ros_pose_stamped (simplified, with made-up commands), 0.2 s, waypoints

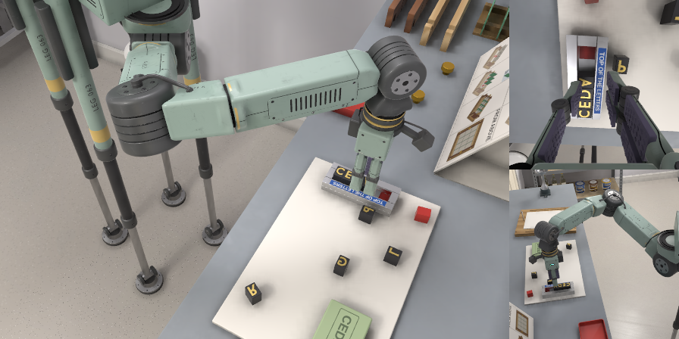R 697 110 77, 1 0 -100, 39 -92 0, 32. Base. Camera 996 -419 786, -48 42 -77, 66 75 0
pose: {position: {x: 0.6971, y: 0.1095, z: 0.0772}, orientation: {x: -0.980, y: -0.198, z: -0.003, w: 0.001}}
gripper: {position: 0.0316}
base: {forward: 0.0000, left: 0.0000, turn_left: 0.000}

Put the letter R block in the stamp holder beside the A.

pose: {position: {x: 0.7036, y: 0.0090, z: 0.0835}, orientation: {x: -0.933, y: -0.361, z: 0.000, w: 0.000}}
base: {forward: -0.0006, left: -0.0003, turn_left: 0.000}
